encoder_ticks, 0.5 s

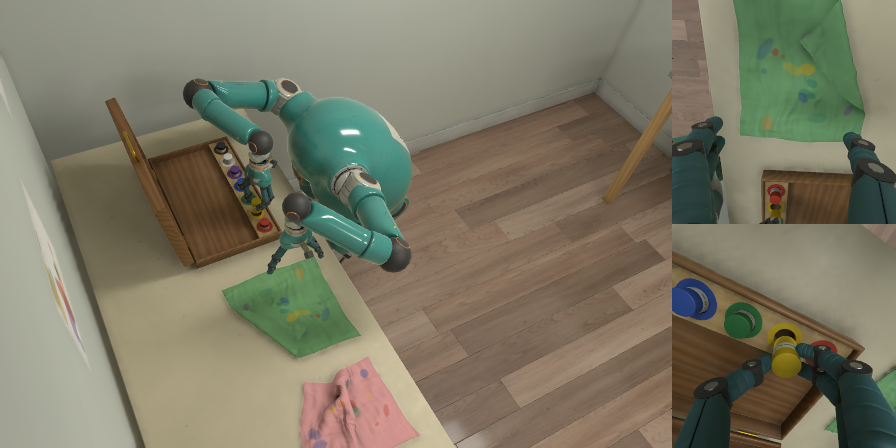R joints 146 34 -72 112 106 -90 -7, 357 84 79, 12 6 -99, -47 88 -1, 22, tips 0 -19 145, 12 20 147, -12 19 146. L joints -23 107 94 110 -62 116 41, 369 389 157, -1 0 -100, 100 -1 -1, 126, tips 0 75 145, 12 -74 147, -12 -74 147. Torso joints 243. Base. Camera 828 1258 1554, -35 -52 -78, -88 47 8
3709,2435,1231,3323,3251,1025,1971,22,0,-19,145,12,20,147,-12,19,146,1786,3267,3122,3304,1341,3365,2511,126,0,75,145,12,-74,147,-12,-74,147,243,0,0,2048

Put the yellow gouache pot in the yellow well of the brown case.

3702,2436,1229,3334,3245,1030,1975,8,0,-8,141,12,11,144,-12,10,143,1786,3267,3122,3304,1341,3365,2511,126,0,75,145,12,-74,147,-12,-74,147,243,0,0,2048
